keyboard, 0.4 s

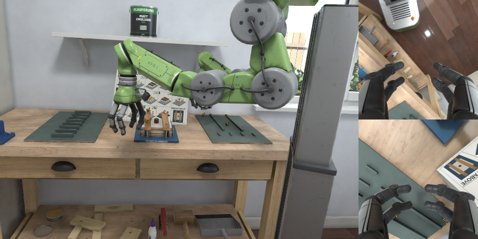R 137 340 1451, -1 100 -1, -74 0 67, 24, tips 19 -20 131, 18 20 131, -18 19 130, -18 -20 131. L -163 299 933, 0 100 1, -56 1 -83, 60, tips 18 38 147, 18 -38 147, -18 -38 146, -18 38 146. Base. Camera 1323, 2 27 96, 100 -6 0

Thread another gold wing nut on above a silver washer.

R> d108 f24 w26 q3
